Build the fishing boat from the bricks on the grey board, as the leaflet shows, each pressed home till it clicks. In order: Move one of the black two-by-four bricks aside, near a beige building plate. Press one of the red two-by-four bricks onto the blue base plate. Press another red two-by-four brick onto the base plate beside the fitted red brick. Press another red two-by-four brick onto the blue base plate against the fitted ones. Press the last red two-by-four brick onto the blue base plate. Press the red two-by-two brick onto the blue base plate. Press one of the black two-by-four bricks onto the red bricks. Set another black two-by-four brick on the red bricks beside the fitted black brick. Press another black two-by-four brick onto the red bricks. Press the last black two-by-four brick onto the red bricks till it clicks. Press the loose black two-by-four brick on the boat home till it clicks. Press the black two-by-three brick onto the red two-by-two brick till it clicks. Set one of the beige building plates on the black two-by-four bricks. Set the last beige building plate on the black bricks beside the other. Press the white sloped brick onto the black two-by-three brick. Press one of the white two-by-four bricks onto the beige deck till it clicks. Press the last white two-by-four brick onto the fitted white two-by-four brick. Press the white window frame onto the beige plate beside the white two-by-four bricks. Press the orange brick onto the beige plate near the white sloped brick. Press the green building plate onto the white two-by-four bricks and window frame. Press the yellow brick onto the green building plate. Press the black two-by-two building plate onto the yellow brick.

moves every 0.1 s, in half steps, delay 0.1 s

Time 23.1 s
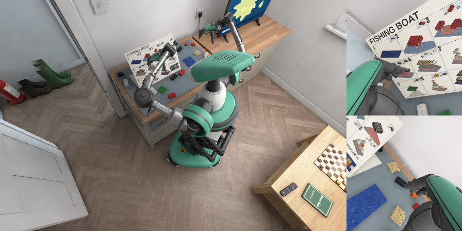C562 R574697523500600500414500552096t515488623i521606624m504606625r487607622l472604602e646705478 L482702454500600500586500449096t515512623i521394624m504394625r487393622l472396602e470671364

hold
R488490500498504500500
R467478501494508499500
R443462502489514498500
R423450502487520497500
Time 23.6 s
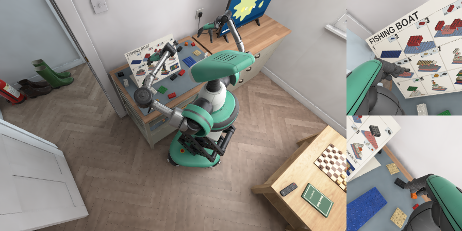C562 R568693523501600495418503557096t515488623i521606624m504606625r487607622l472604602e642699484 L482702454500600500586500449096t515512623i521394624m504394625r487393622l472396602e470671364

R409440503483522497500
R401434504481524498500
R396432503481526498500
R394432502482528500500
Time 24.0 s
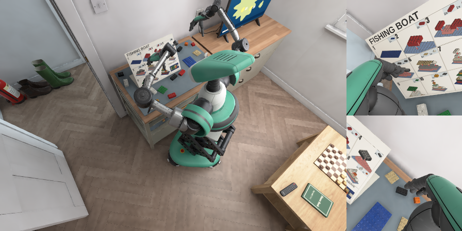C562 R547679524501598481429514569096t515488623i521606624m504606625r487607622l472604602e626680496 L482702454500600500586500449096t515512623i521394624m504394625r487393622l472396602e470671364

R390440502482528502500
R386452503482528502500e401430516
R384472504480526504500
R380492502480526504500
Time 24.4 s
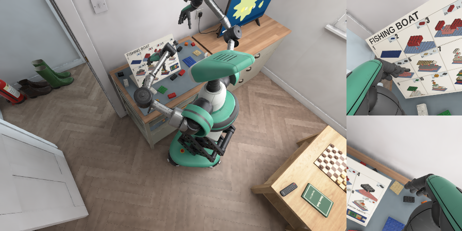C562 R522669524495594467444525579096t515488623i521606624m504606625r487607622l472604602e605664499 L482702454500600500586500449096t515512623i521394624m504394625r487393622l472396602e470671364

R378500505481528506500
R376502503483528506500
R382502502483526506500
R390502502485524507500
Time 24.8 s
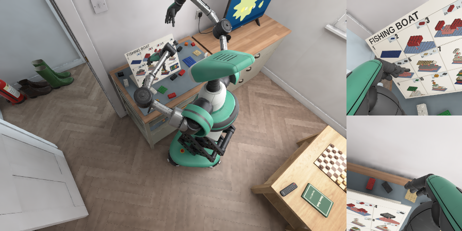C562 R496668524485588456460536584096t515488623i521606624m504606625r487607622l472604602e583656496 L482702454500600500586500449096t515512623i521394624m504394625r487393622l472396602e470671364

R409502503487520507500
R429502502491516506500
R458500503495512505500
R484500501
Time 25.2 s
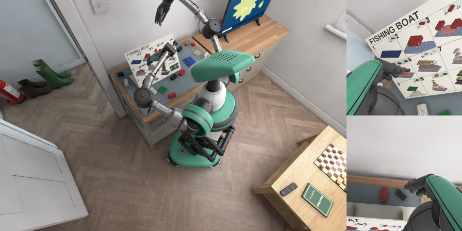C562 R479669524477584451469541586096t515488623i521606624m504606625r487607622l472604602e567654491 L482702454500600500586500449096t515512623i521394624m504394625r487393622l472396602e470671364

L502498500
hold
hold
hold
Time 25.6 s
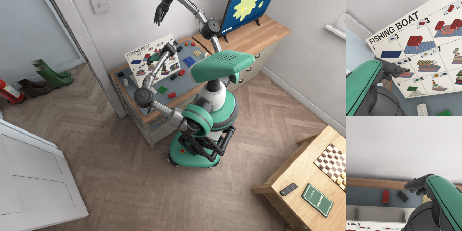C562 R479669524476584452470541586096t515488623i521606624m504606625r487607622l472604602e568654491 L482702454500600500586500449096t515512623i521394624m504394625r487393622l472396602e470671364

hold
R502496500
hold
hold
hold
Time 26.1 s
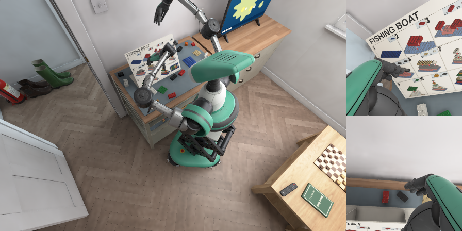C562 R479668524476584452470541586096t515488623i521606624m504606625r487607622l472604602e568654491 L482702454500600500586500449096t515512623i521394624m504394625r487393622l472396602e470671364

hold
Ri499500500m500491500r500498500
Ri497500500m500470494r500475500l501490505
Ri495500500m501448474r501445484l504460505
Ri495500500m502450454r502442458l507438483
Rm502471458r502464447l506450456
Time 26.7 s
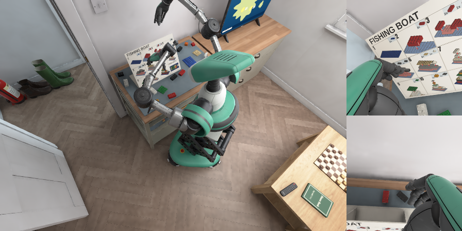C562 R479668524476584452470541586076t515488623i516605624m505552599r488551603l476561606e568654491 L482702454500600500586500449096t515512623i521394624m504394625r487393622l472396602e470671364

Rm501491476r501489464l503477457
Rr501499486l500498478
Rm500500498r501500496l500500494
Rl501500498
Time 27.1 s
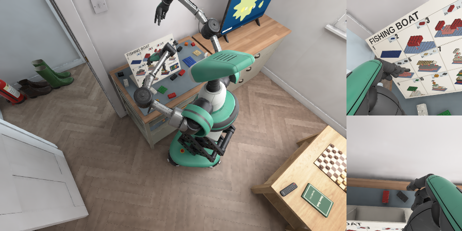C562 R479668524476584452470541586072t515488623i515605624m506543575r490540567l479538563e568654491 L482702454500600500586500449096t515512623i521394624m504394625r487393622l472396602e470671364

R500498500t500502501i500494502l501501496 L500498498
R514482497507492496500t500507502i500487502l500501497 L497494478
R533464493519482492500t500512501i500484501e516488501 L495488454
R565456487532470489500t500513501i500489500e556488513 L490480422
R597466484542462487500i500491500e596498527 L487472399
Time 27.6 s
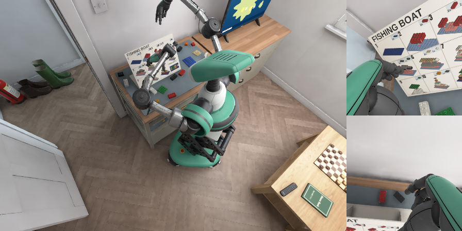C562 R484664524483589458463534587056t515496625i515590626m506544574r491540566l479539560e573652492 L481701448500600500586500449096t515512623i521394624m504394625r487393622l472396602e467671356

R617478482547458488500i500490500e621510530 L485468380
R621490481547456490500t500503498i500496500e624530527 L484466373
R603498483542462493500t500508499i500496500 L481466367e501486367
R577500486532472495500t500510500 L480468365e515482358
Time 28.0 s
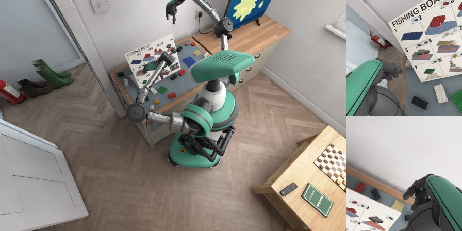C562 R511661521499600492437505577041t515507624i515581626m506544574r491540566l479539560e598657498 L477693418500600501586500449096t515512623i521394624m504394625r487393622l472396602e465670331

R543500491518484498500t500505500i500491499m500500499r500500499l500500499 L480468365
R516500497t500499500i500499500m500500499r499500500 L478470366
R502498500500498498500t500499500i500500499m501500500 L478472366
Rt500503500i500503500m500500501 L480476363
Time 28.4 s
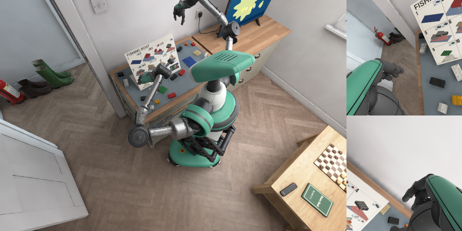C562 R517661520500600500431500572035t515511624i515577625m506544574r490540566l478539559e604660498 L473687390500600501586500449096t515512623i521394624m504394625r487393622l472396602e473673301

R500500500 L482484363498488500500
L482492363498474500500
Rl501500500 L480496363498468500500
L479498361498466498500
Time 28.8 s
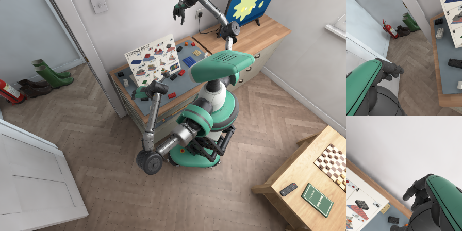C562 R517661520500600500431500572032t515514624i515579625m506544575r490540566l478539559e604660498 L470685364500600501591501460096t515512623i521394624m504394625r487393622l472396602e493680277

L479498361498464498500
L479498361498464500500e606538449
L482498363500464500500e604538462
L480500363500466500500e614522470
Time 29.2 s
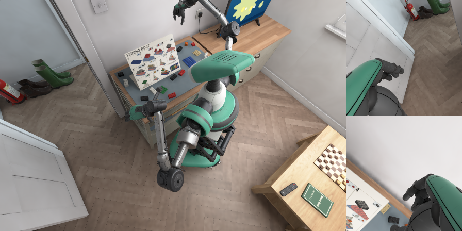C562 R517661520500600500431500572032t515514624i515579625m506544575r490540566l479539559e604660498 L466685334500600500599500485096t515512623i521394624m504394625r487393622l472396602e517688265

L481500369498468500500e620496479
L483498379498468500500e600490489
L486498401498474500500
L488500425498482500500
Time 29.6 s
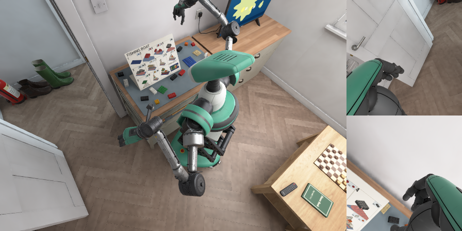C562 R517661520500600500431500572032t515514624i515579625m506544575r490540566l479539559e604660498 L462685307500600501600500508096t515512623i521394624m504394625r487393622l472396602e537687262

L491500457498488500500
L497500484
hold
hold
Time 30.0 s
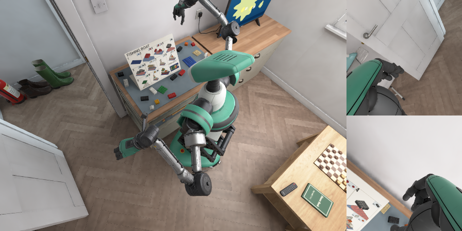C562 R517661520500600500431500572032t515514624i515579625m506544575r490540566l479539559e604660498 L461685299500600500599500515096t515512623i521394624m504394625r487393622l472396602e540687262

hold
hold
B499499501
B496497507
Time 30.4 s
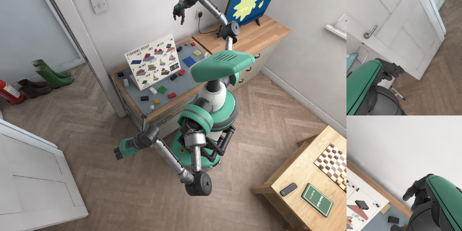C562 R517661520500600500431500572032t515514624i515579625m506544575r490540566l479539559e604660498 L461685299500600500599500515096t515512623i521394624m504394625r487393622l472396602e540687262

B491492517
B485486527
B480481536
B476477544
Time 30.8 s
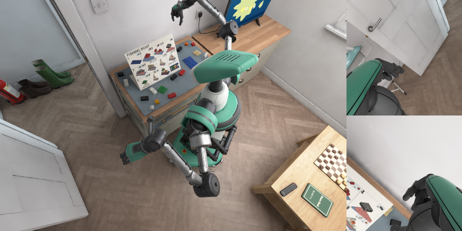C562 R513661517501600500426500567032t515514624i515579625m506544575r490540566l479539559e602660501 L474685292500600500597500523096t515512623i521394624m504394625r487393622l472396602e556687262

B472473552
B468470559
B465467565
B463464569
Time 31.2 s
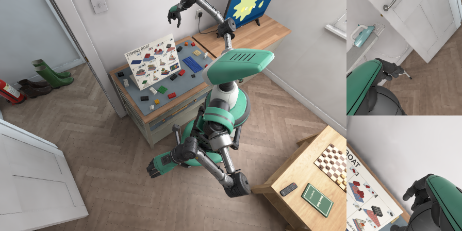C562 R508661508500600500415500553032t515514624i515579625m506544575r490540566l479539559e598660508 L508685280500600500592500539096t515512623i521394624m504394625r487393622l472396602e594687264

B462462572
B462462573
B461462574
B461462573
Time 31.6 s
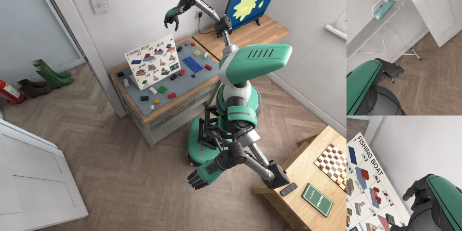C562 R504661496500600500406500533032t515514624i515579625m506544575r490540566l479539559e591660515 L554685274500600500581500558096t515512623i521394624m504394625r487393622l472396602e640687276

B463463570
B465465566
B467468562
B470472556
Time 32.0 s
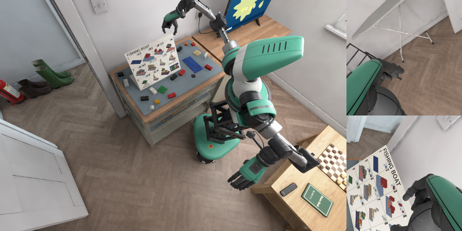C562 R502661485500600500401500514032t515514624i515579625m506544575r490540566l479539559e583660521 L596685277500600500568500573096t515512623i521394624m504394625r487393622l472396602e680687297

L498500498 B474476548
B479480539
B483484530
B488489521
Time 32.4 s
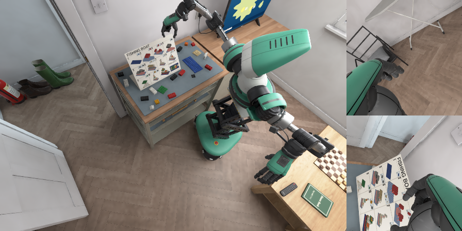C562 R502661477500600500400500501032t515514624i515579625m506544575r490540566l479539559e578660523 L620685283500600500558500581096t515512623i521394624m504394625r487393622l472396602e701687313

B494495512
hold
hold
hold
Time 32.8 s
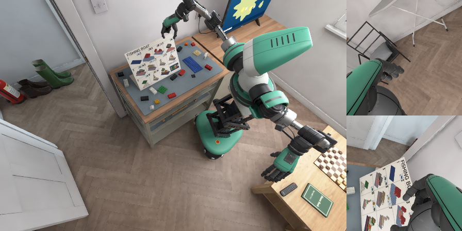C562 R501661475500600500400500499032t515514624i515579625m506544575r490540566l479539559e577660524 L624685283500600500557500582096t515512623i521394624m504394625r487393622l472396602e705687316

hold
hold
hold
hold
